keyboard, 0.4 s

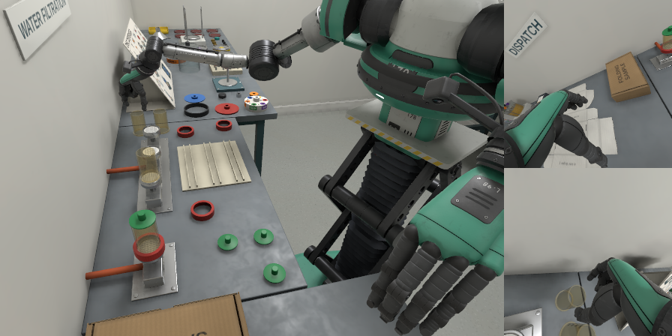R -381 476 977, 0 100 0, -91 0 40, 37, tips 14 11 125, 15 83 126, 7 44 74, -10 40 66, -21 39 59. L 191 298 207, -1 100 -1, 82 1 57, 96, tips 15 12 123, 21 -106 124, 4 -106 125, -13 -107 122, -28 -104 102. Camera 585, 2 60 80, 100 -3 0

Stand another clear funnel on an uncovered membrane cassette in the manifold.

R> d1 f27 s5
